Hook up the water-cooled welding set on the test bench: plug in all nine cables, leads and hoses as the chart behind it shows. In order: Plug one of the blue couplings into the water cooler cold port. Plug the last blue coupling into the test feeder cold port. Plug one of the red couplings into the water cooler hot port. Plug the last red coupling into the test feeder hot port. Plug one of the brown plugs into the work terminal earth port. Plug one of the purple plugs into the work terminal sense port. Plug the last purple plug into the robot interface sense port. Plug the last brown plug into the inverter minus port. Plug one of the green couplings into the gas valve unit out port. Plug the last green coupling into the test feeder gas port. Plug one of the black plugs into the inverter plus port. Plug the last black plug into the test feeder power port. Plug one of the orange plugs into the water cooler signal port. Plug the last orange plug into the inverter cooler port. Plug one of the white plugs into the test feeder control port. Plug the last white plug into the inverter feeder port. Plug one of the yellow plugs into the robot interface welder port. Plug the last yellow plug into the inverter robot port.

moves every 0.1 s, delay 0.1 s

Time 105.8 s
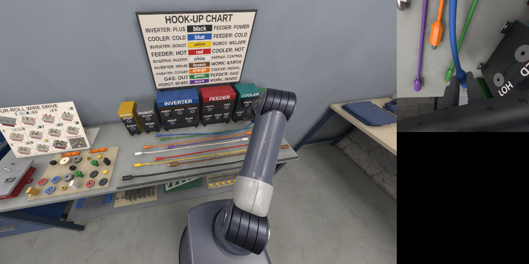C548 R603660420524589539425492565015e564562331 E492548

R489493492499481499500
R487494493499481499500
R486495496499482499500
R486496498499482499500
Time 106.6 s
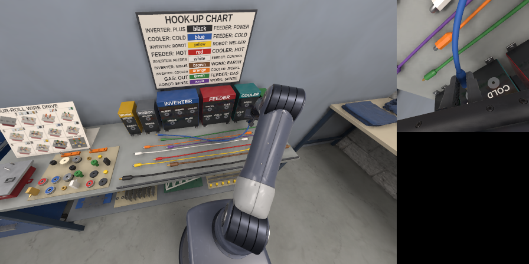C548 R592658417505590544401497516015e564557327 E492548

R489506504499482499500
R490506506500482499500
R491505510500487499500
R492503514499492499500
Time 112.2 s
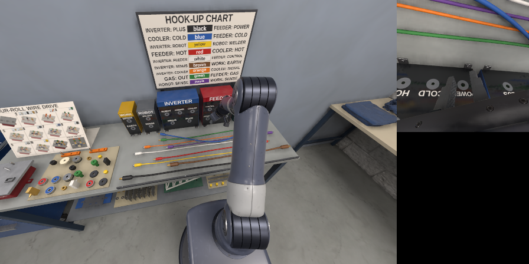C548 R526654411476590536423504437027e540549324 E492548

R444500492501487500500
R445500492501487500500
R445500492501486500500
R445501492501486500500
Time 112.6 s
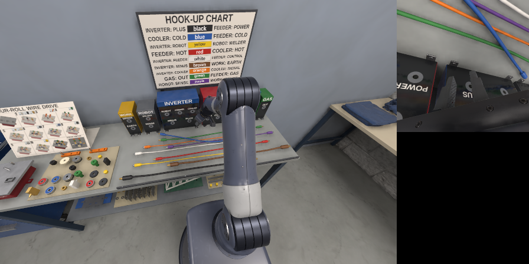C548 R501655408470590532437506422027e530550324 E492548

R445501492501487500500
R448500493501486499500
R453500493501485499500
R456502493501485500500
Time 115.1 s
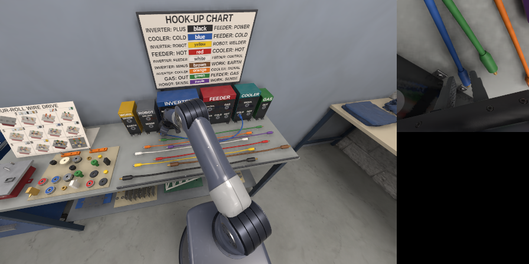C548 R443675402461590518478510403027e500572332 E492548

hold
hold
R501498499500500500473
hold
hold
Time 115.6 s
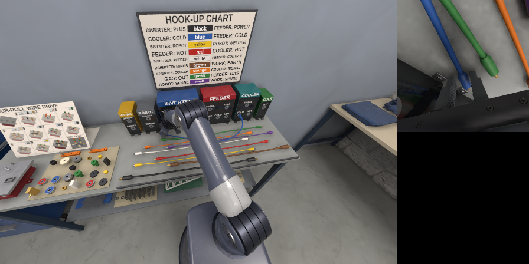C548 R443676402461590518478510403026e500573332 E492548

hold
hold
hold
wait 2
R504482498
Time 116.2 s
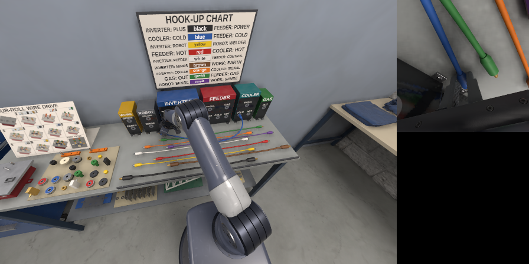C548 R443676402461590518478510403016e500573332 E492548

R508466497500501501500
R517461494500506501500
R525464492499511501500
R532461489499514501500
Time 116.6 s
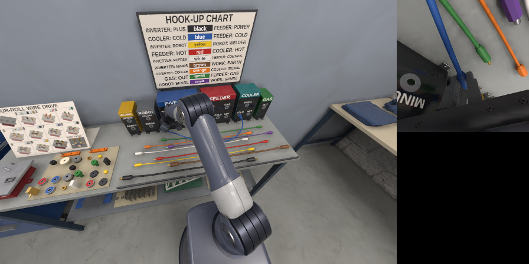C548 R448664400461590521472510405016e503565328 E492548

R537459488499514500500
R541461488499514500500
R544465490498514501500
R549473493498514501500
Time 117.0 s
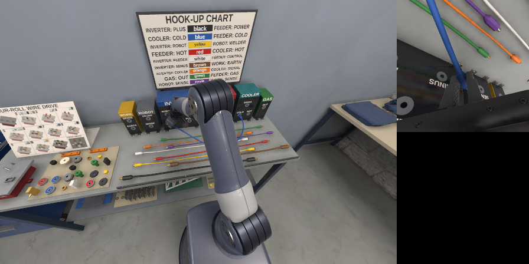C548 R464647396465590527452508413016e513549318 E492548

R553481497499515500500
R555490500499517500500
R556498503499518501500
R557504504499517501500
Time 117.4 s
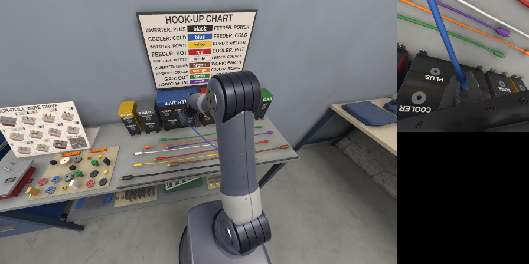C548 R486640395471590533433506426016e523540310 E492548

R557506505499515500500
R557507505498515500500
R557507506499515501500
R555508506499517501500
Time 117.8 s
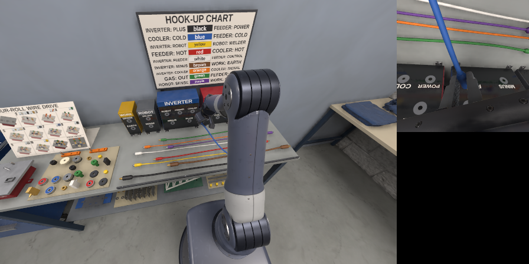C548 R511643398478590538417503444016e532539310 E492548

R551510508499518500500
R548515512499516500500
R546522517499513500500
R537529523499513501500
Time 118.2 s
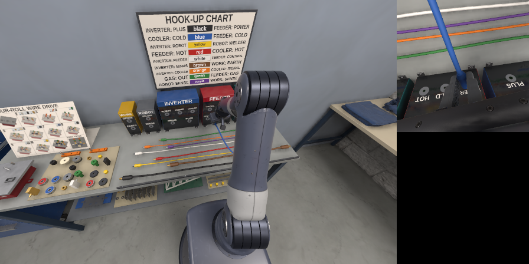C548 R533649403486590541406501466016e539541314 E492548

R528532528499513501500
R516525528500509500500
R506513523500504499500
R501504512
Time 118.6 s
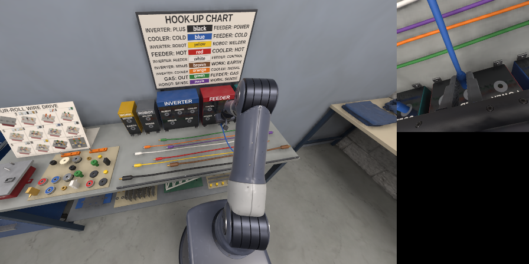C548 R543661414492591541402500481016e544551326 E492548

R500500503
R500498499501500500500
R500499499
hold
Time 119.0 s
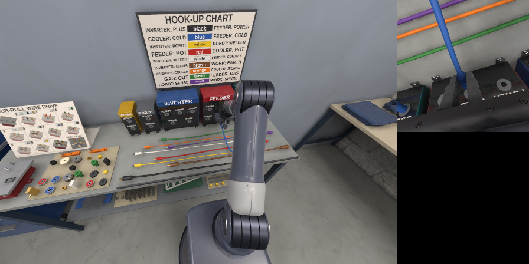C548 R543662416493591541402500482016e544554328 E492548

hold
hold
R500499499
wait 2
R500499499
R499499501
R498499505
R498499508
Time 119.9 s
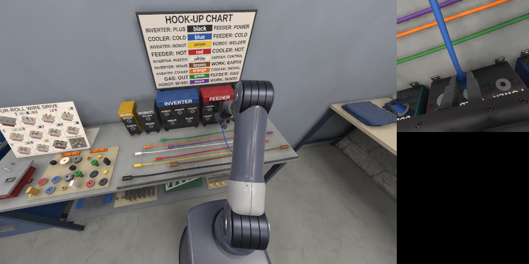C548 R543662417493591541402500482016e543554329 E492548

R498500508
R498499509
R498499510
R498499511
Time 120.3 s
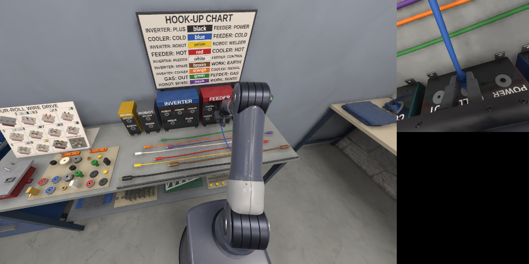C548 R542662421493591541402500482016e543556331 E492548

R498499511
R497498512
R497498513
R497498512
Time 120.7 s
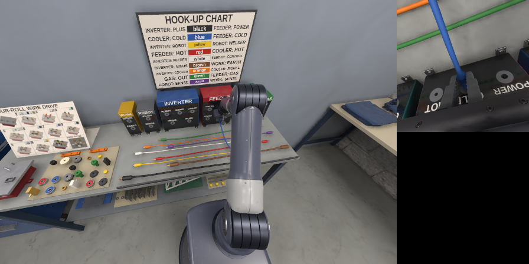C548 R541662425493592539402500482016e542559334 E492548

hold
R497498512
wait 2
R497498516
R496498519
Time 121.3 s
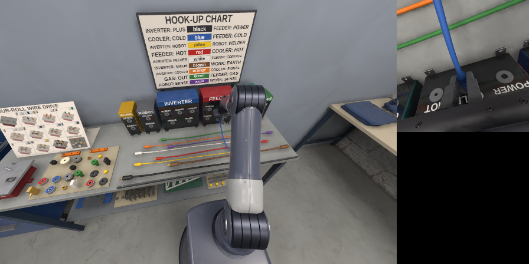C548 R541662426493592538402500482016e542560335 E492548

hold
hold
R497497513
hold
R497497512
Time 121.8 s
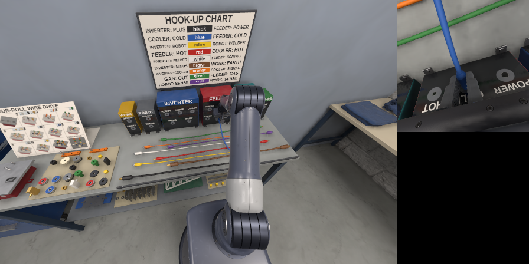C548 R541662427493592538402500482016e542561336 E492548

R499497506
R501498499
R501498498
hold
R500497498
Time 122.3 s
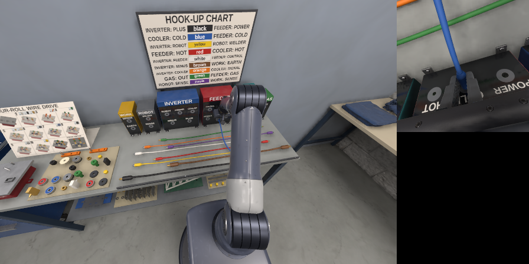C548 R541663426493591541402500482016e543560334 E492548

hold
R500497498501500500510
R501497498501500500509
hold
hold
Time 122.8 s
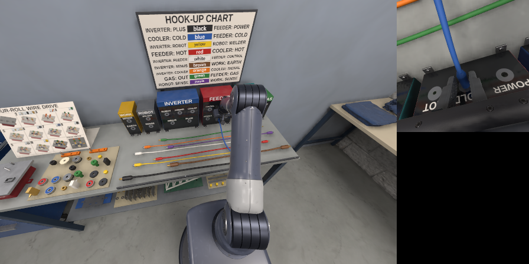C548 R541662426493591541402500482025e543559333 E492548

R501497497500500501503
R506483485
R513470474500501500500
R518476476500508500500
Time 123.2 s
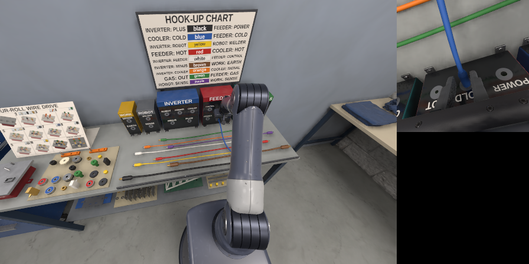C548 R542659423492591541402500482028e543556331 E492548

R521492483500515500500
R527502486499518500500
R533504483499519500500
R536504482500518500500
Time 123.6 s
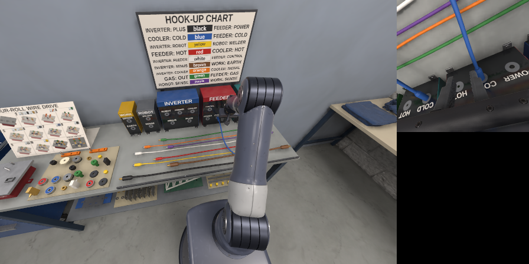C548 R552654415500591542400500500028e546549324 E492548

R535504483500518499500
R530503485500519499500
R525502487500519500500
R524502488500518500500
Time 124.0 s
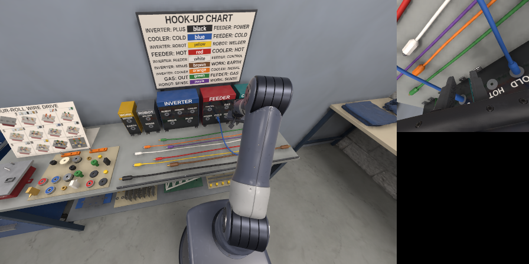C548 R566656408512591540404500528028e549548322 E492548

R524502488500518500500
R526503486500519500500
R528503485500519499500
R530503484499518499500
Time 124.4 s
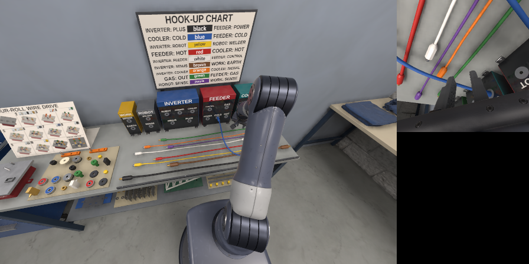C548 R577657403522591536415499553028e551547321 E492548

R530502484500518500500
R527502486500519500500
R524502486500519500500
R521502488500518500500
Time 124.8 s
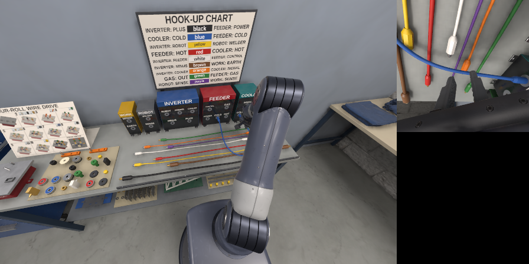C548 R590658397531591528434500575028e555548321 E492548

R521503488500518500500
R527505485500518499500
R534507481500517499500
R534509481500517500500
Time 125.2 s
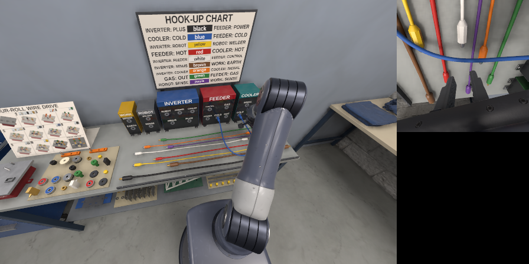C548 R600660391538591519457500590028e559550322 E492548

R529510484500517500500
R516506490500511500500
hold
hold
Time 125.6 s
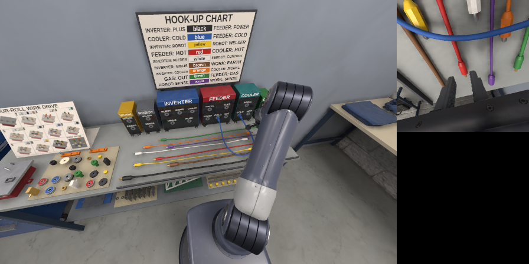C548 R612664385541591510478500598028e564553323 E492548

hold
hold
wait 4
R509510502500501500500
R517521504500503500500
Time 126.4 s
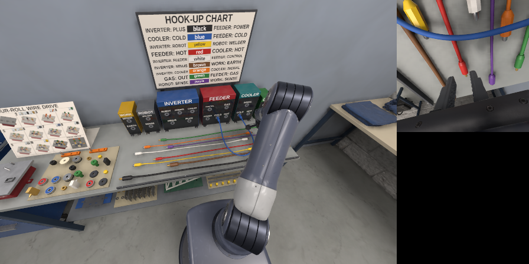C548 R612664385541591510478500598028e564553323 E492548

R514525503
R506522501
R501516500
R500511499
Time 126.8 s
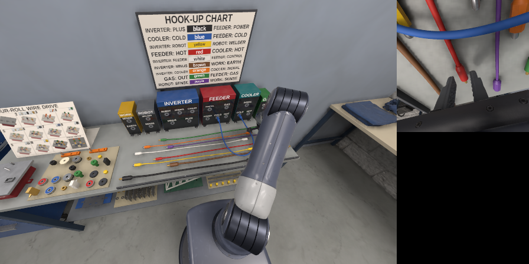C548 R617673387541591508481500598028e569560328 E492548

R500505499
hold
hold
R499499499500500500472
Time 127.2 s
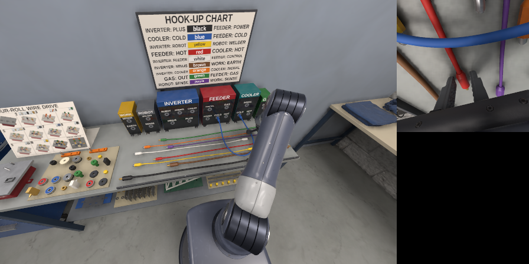C548 R617677387541591508481500598028e569562329 E492548

hold
hold
hold
hold
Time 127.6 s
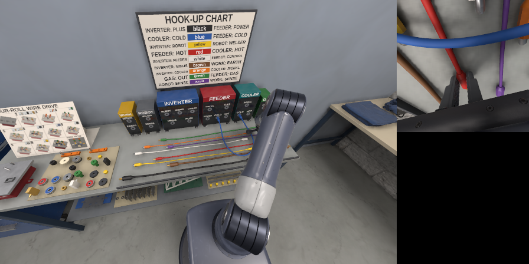C548 R617677387541591508481500598016e569562329 E492548

hold
R500483502
R499469504500499500500
R497472506500492500500
R497483507500485500500
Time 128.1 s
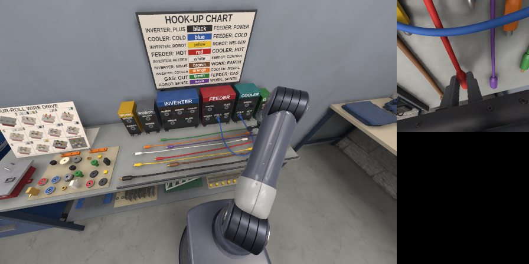C548 R617668388541591509478500598016e568559327 E492548

R497487509500482500500
R497487511500482500500
R495487513500482500500
R495488515501481500500
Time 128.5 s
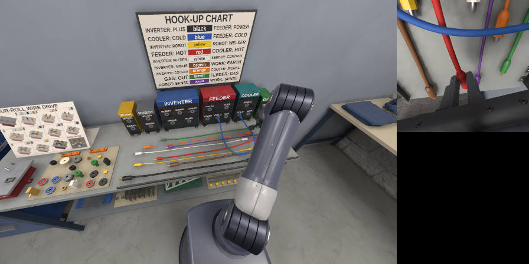C548 R615663393537591519453500588016e567555324 E492548

R495490515501481500500
R495492514500482500500
R494494514500482500500
R494495515500482501500
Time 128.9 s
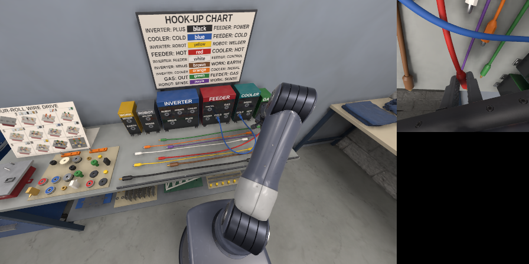C548 R613659399531591529431500572016e567554322 E492548

R494496516500482501500
R493497516500481500500
R493498516501481500500
R493498515501482500500
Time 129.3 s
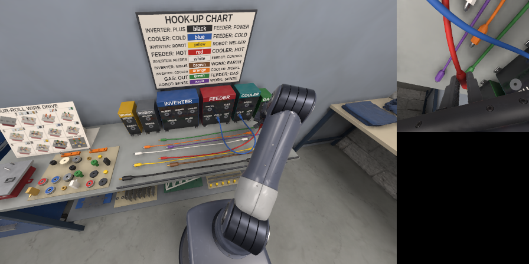C548 R610658407521591536413500550016e568555323 E492548

R494499515500482500500
R493499515500481500500
R493501516500481500500
R493502517500482500500
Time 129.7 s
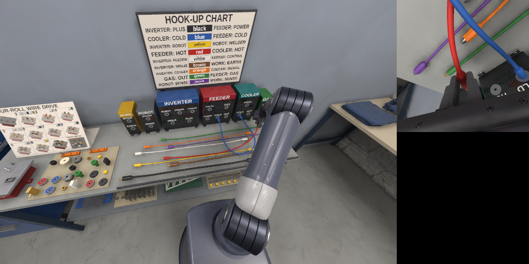C548 R607658414510591541403500524016e570558326 E492548

R493504516500482500500
R493505515500481500500
R494505513500481500500
R495504512501483500500
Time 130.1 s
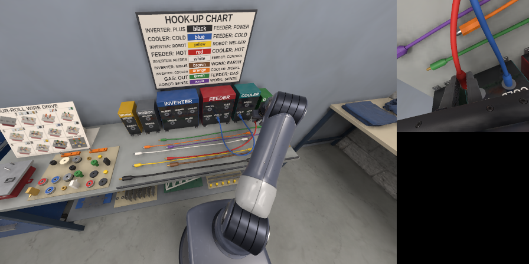C548 R604660421499591542400500497016e572565330 E492548

R495503515501488500500
R495502518500494500500
R496501512
hold
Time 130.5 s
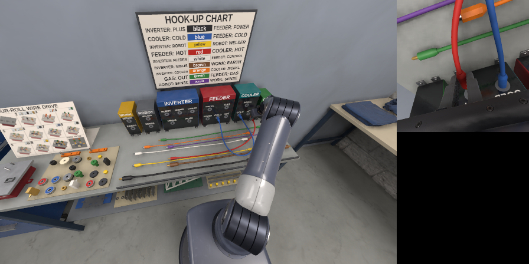C548 R602662428492591542402500482016e574572334 E492548

hold
hold
hold
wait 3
R499499503
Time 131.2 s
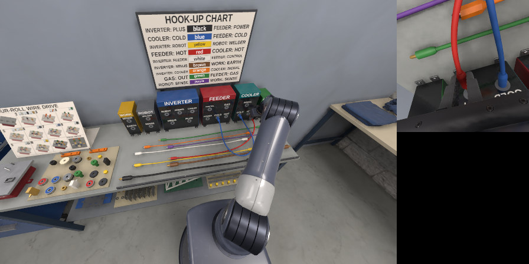C548 R602662428493591542402500482016e574573335 E492548

R498499507
R497499509
R498499509500499500500
R498499509
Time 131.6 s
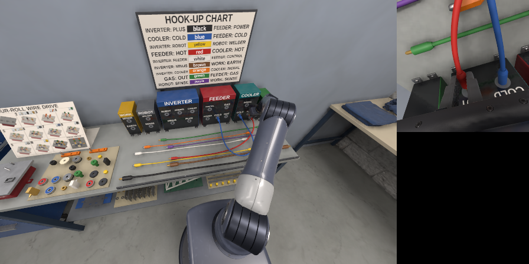C548 R601662432493591542402500482016e573575336 E492548

R497499511
R497499511
R497498512
R498498512
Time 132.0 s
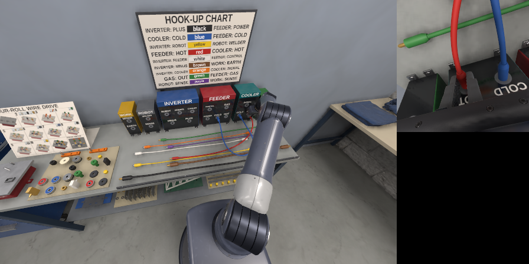C548 R600662436492591540402500481016e573580339 E492548

R497499514
hold
hold
R500499503
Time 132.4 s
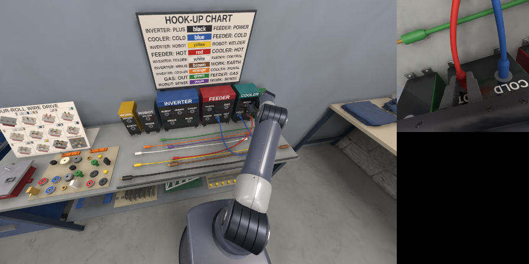C548 R600662438492592539402500481016e573584342 E492548

R501498498
R501498497
hold
hold
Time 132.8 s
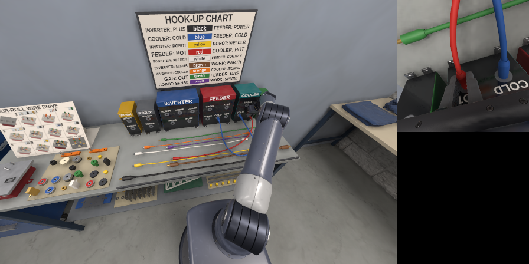C548 R600662437492591541402500481016e573581339 E492548

R500498498501500500510
R500498498501500500509
hold
hold
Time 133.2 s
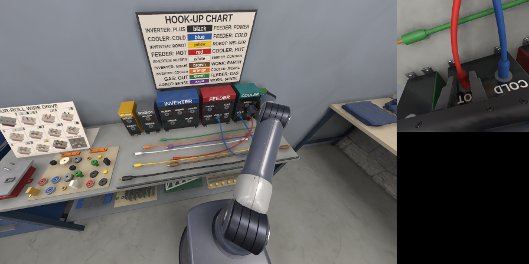C548 R600662437492591542402500481025e573581339 E492548

R499497497500500500503
R498483486
R495469473500499500500
R482474468500494500500
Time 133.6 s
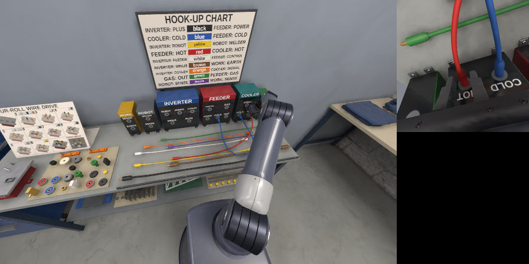C548 R600658433492591542402500481028e572577337 E492548

R468491470499489500500
R459500471499488500500
R457502472500490500500
R460502475500489500500
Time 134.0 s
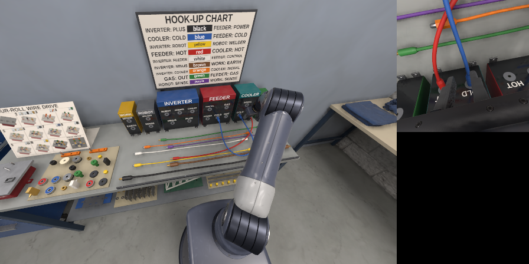C548 R586654420487591540406500467028e567561329 E492548

R466502479500487500500
R468502481500485501500
R466502480500483501500
R461503476499483500500
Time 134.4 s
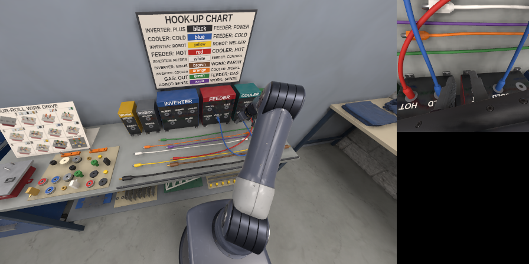C548 R571655411478590537414500449028e561554325 E492548

R455503473499484500500
R453504472500484500500
R454504472500484500500
R453503472500484501500
